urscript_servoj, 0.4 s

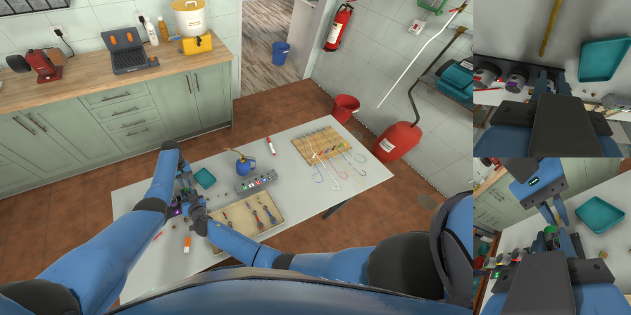R joints -53 6 72 -59 -28 87, 488 176 921, 81 41 -42, 30 -91 -30, 30. L joints -1 32 47 5 -94 18, 555 188 879, -25 -9 -96, 31 -95 0, 22. Torso joints 810. Base. Camera 102 -8 1725, 57 -6 -82, -11 -99 0
servoj([-0.9243, 0.1031, 1.2569, -1.0368, -0.4877, 1.5230]) # right
rq_move(175) # right
servoj([-0.0145, 0.5647, 0.8274, 0.0907, -1.6486, 0.3204]) # left
rq_move(194) # left
set_torso([0.810])
set_base([0.000, 0.000, 0.0000])

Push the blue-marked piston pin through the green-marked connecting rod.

servoj([-0.9240, 0.1029, 1.2582, -1.0359, -0.4881, 1.5216]) # right
rq_move(126) # right
servoj([0.0548, 0.5624, 1.0103, 0.0540, -1.7576, 0.2607]) # left
rq_move(151) # left
set_base([0.000, 0.000, -0.0001])
